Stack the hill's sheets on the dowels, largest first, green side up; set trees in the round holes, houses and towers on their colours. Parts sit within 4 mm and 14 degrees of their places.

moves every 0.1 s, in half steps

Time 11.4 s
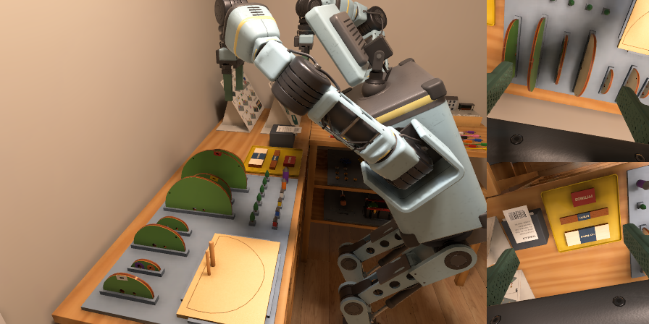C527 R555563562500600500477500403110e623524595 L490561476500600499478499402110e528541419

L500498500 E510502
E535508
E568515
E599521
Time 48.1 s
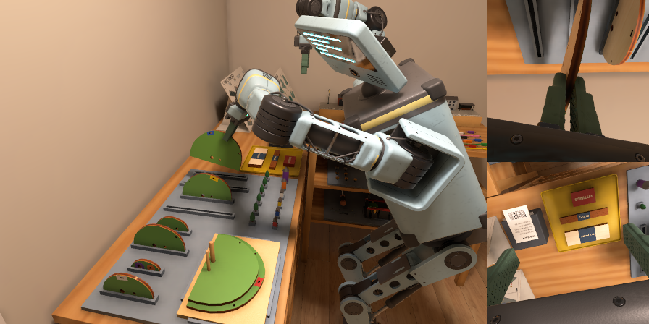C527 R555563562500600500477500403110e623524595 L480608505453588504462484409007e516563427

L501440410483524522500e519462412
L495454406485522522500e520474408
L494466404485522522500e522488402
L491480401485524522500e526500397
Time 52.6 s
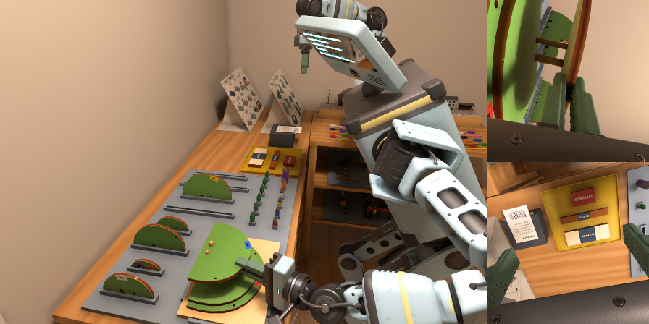C527 R555563562500600500477500403110e623524595 L492635387416503555497400502007e607603342

L500510500e494496498
L500512500e490498499
L500512500e494504500
L500508500e496506501
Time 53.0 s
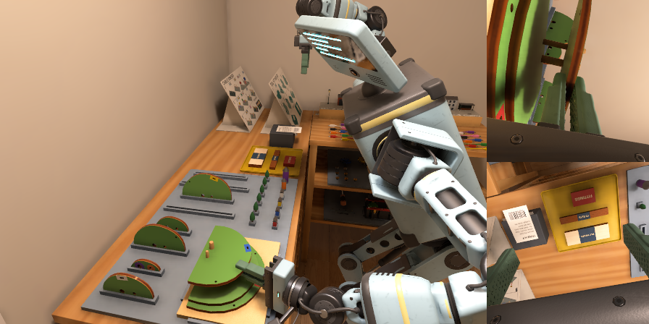C527 R555563562500600500477500403110e623524595 L492638387416503555497400502007e606603341

L500506500e498500499
Le500502500
hold
L500498500
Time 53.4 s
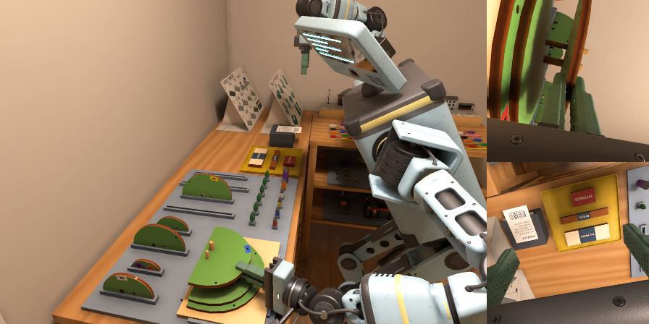C527 R555563562500600500477500403110e623524595 L492638387417503555497400502007e606603341

L500498500500500500539
hold
hold
hold
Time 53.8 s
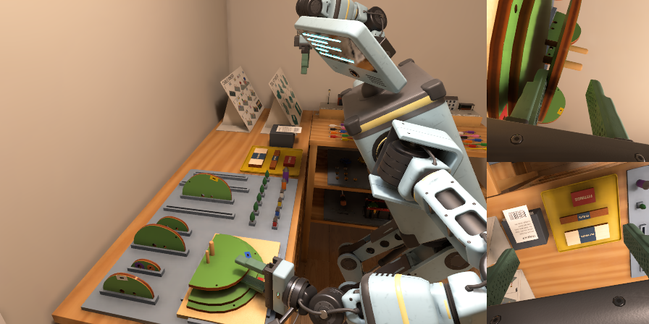C527 R555563562500600500477500403110e623524595 L492638387417503555497400502046e606603341

hold
hold
L503500497
L513500491
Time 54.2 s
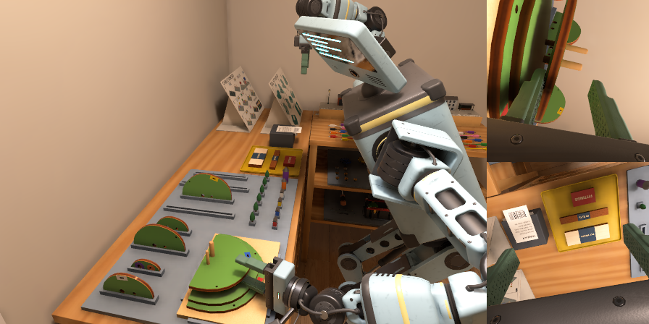C527 R555563562500600500477500403110e623524595 L493638387417503555497400502046e606603341

L524498484
L531494480503500499500
L531488482503498497500
L522478490505494489500
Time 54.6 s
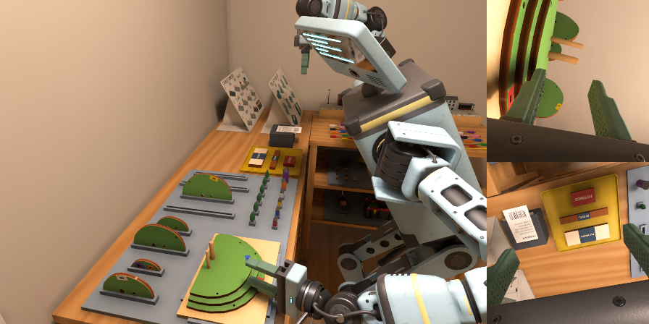C527 R555563562500600500477500403110e623524595 L499636383416504554495400500046e612600342

L513466500509488484490
L504456508513484479500
L496450513517482474500
L481454521517480472500
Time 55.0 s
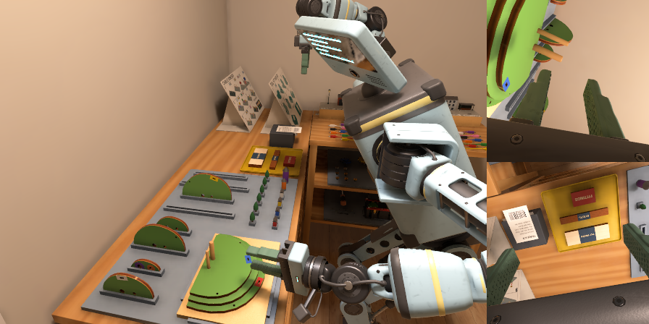C527 R555563562500600500477500403110e623524595 L499628384412513546481402490036e618593343

L468462530517480474500
L453472538517480474500
L445482542517480472500
L443488549515480473500
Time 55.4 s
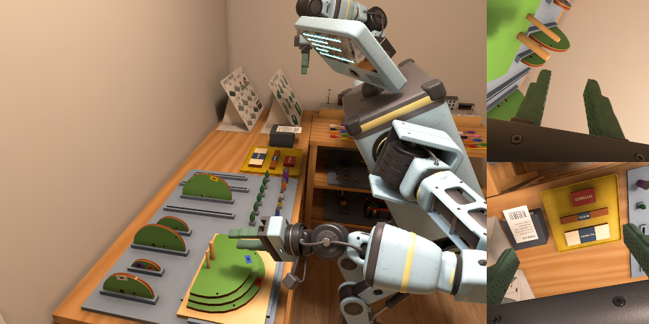C527 R555563562500600500477500403110e623524595 L489621393410528534462412472036e610601342

L444490554515480473500
L448490559515478473500
L455492564513478473500
L465494571515478473500
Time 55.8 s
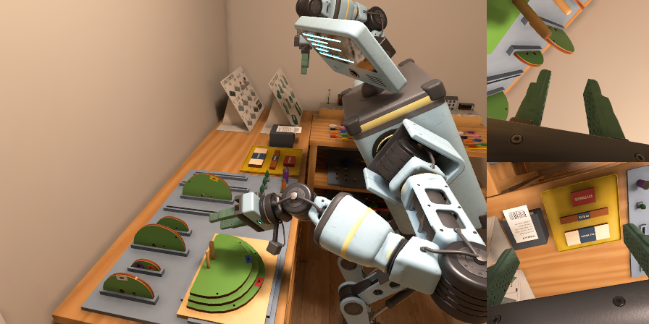C527 R555563562500600500477500403110e623524595 L478619407413543524451424457036e585601341

L473496575515476473500
L481496582515476473500
L486494586514478475500
L492496587514478475500
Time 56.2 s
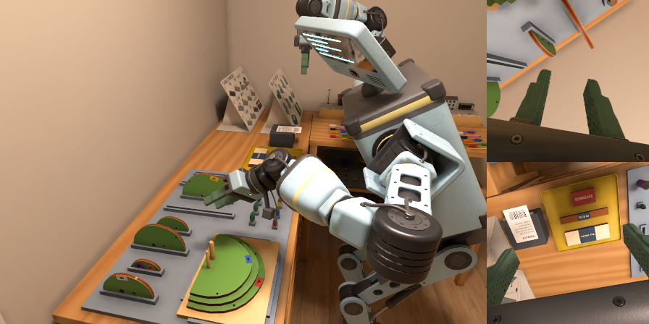C527 R555563562500600500477500403110e623524595 L474618425419557515447440441036e559587348

L494496588515476473500
L497496591517476474500
L499496592516478476500
L499496590514478475500e425450588
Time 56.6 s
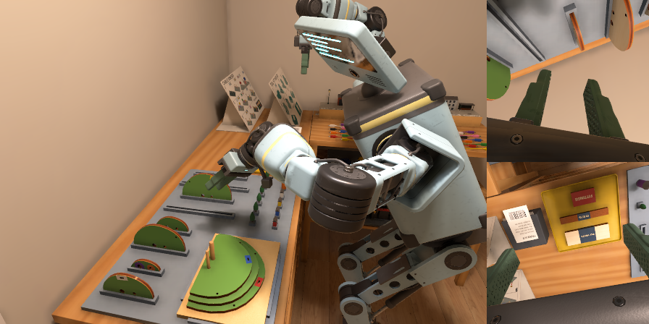C527 R555563562500600500477500403110e623524595 L474617444430571509448458426036e538575364

L501498590514476475500
L501498590514476475500
L501502586516478476500
L500504582516478476500
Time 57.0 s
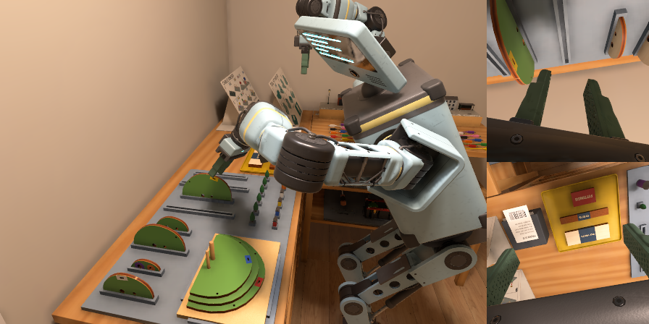C527 R555563562500600500477500403110e623524595 L474617463443582506456476413036e525568384

L499508577516478476500e466488577
L499516571514478475500
L496522560514478475500
L493534542515478478500
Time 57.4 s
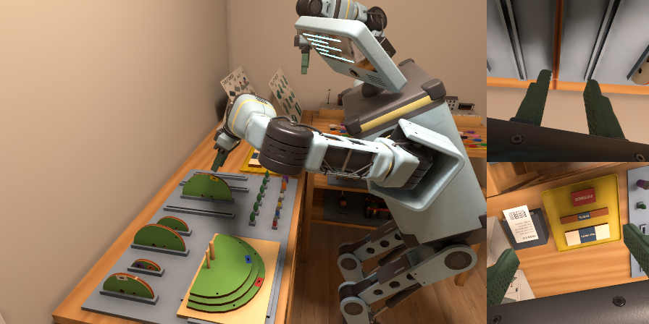C527 R555563562500600500477500403110e623524595 L473620476457590506467490406036e518568399

L492536527514482481500
L492528512508488488500
L494518505504494493500
hold
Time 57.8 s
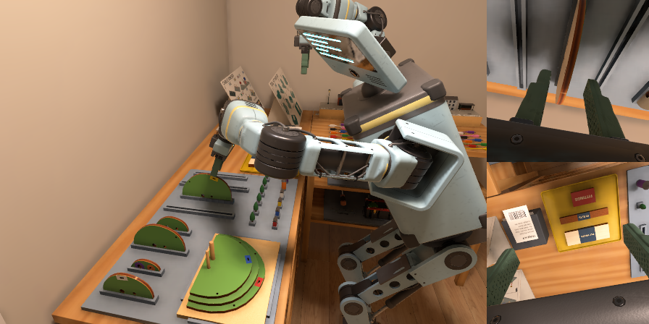C527 R555563562500600500477500403110e623524595 L472627480466594508477500403036e516572403

L500504500
L500500500500500500500
hold
L500502500
L496510501
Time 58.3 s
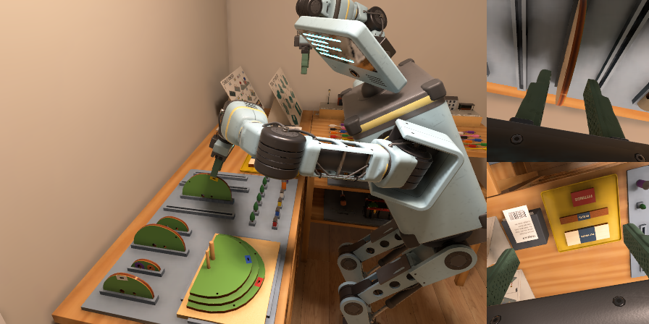C527 R555563562500600500477500403110e623524595 L472627480466594509477500403036e516572403

L494520500
L491528501500498500500
L489530501
L491522501
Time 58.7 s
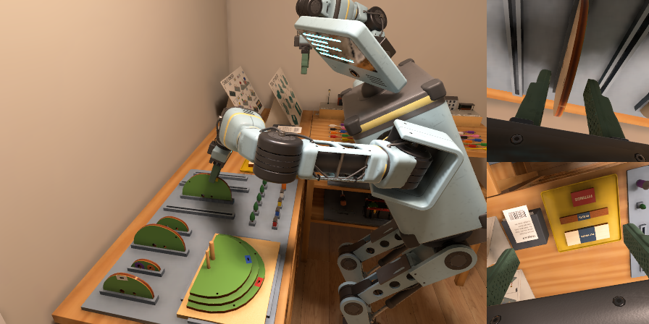C527 R555563562500600500477500403110e623524595 L470633480466594508478500403036e515575404

L495512503
L499504502
L500502500
hold
L500500500500500500464
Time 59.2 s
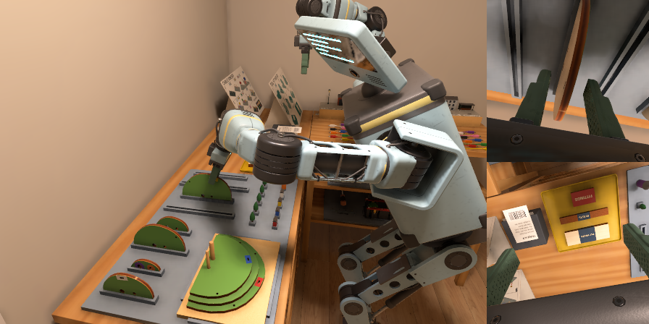C527 R555563562500600500477500403110e623524595 L469634481466594508478500403036e515576404

hold
hold
hold
hold
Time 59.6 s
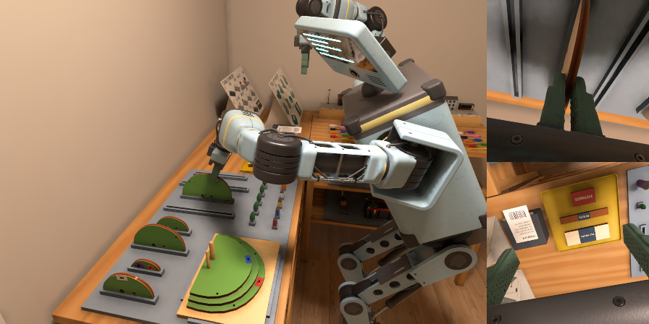C527 R555563562500600500477500403110e623524595 L470634481466594508478500403008e515576404

hold
L500496500
L500484500e502488501
L498472499e504480499
L499464497499502502500
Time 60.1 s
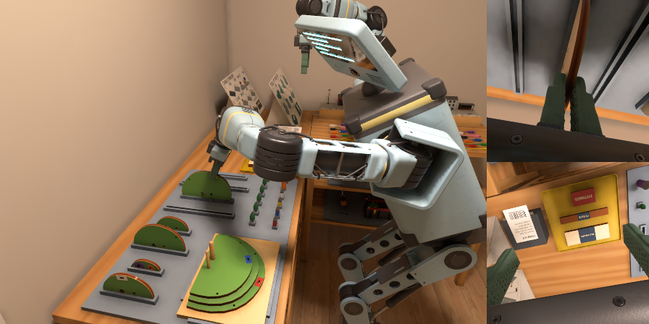C527 R555562562500600500478500403110e623523595 L469632481466594508478500403007e515574404

L500466492497506503500
L500468481491510508500
L500476466487516515500
L502480454484520518500
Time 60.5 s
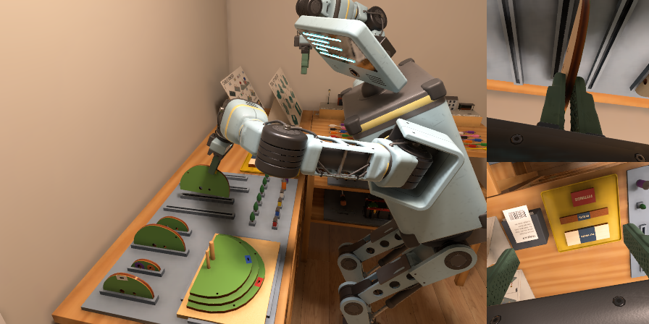C527 R555563562500600500477500403110e623524595 L469625478462592506472495404007e517571401

L503480444483522520500
L503484436483524522500e526488443
L502486434483524522500e530492436
L502488432483524522500e533498435
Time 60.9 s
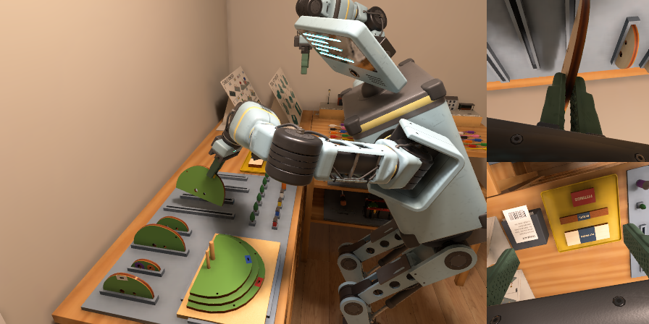C527 R555563562500600500477500403110e623524595 L470621463447585503457476413007e522569389

L502490432483524522500e536506432
L502490432483526522500e541512429
L502490432485524522500e548512427
L504490432485524522500
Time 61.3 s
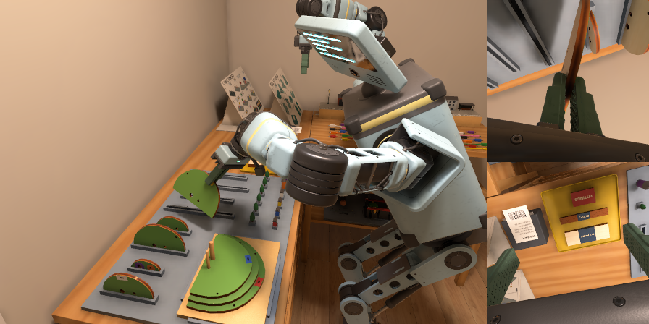C527 R555563562500600500477500403110e623524595 L470619449434575504447458426007e531571374

L504490432485524522500
L504492432485524522500
L506492433486524525500
L508492433486524525500
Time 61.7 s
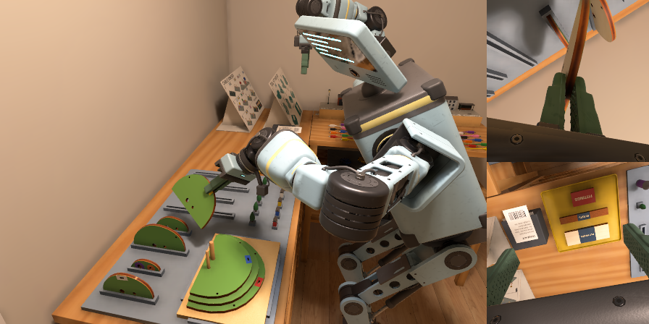C527 R555563562500600500477500403110e623524595 L471617436424565509444443440007e544578358

L507492435486522525500
L509494438488522526500
L511498436488524526500
L515500438488524526500
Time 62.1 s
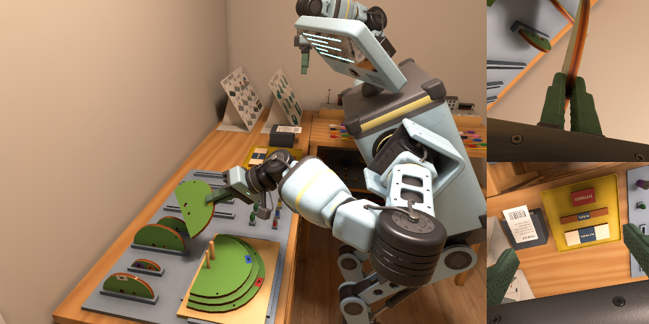C527 R555563562500600500477500403110e623524595 L473615420415549519448425459007e563589346

L519502439487522527500
L522506442487522527500
L524508443488522526500e602552488
L525510445488522526500e599540493
